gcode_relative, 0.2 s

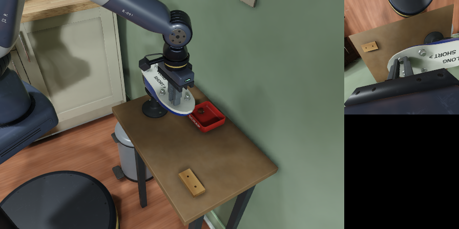R 369 -395 192, 0 -1 -100, 34 94 -1, 14. Camera -147 -753 752, 58 41 -71, 60 -80 3

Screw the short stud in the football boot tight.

G91 G1 X0.0 Y0.0 Z0.0 A0.4 B-0.4 C-23.3 S0.0
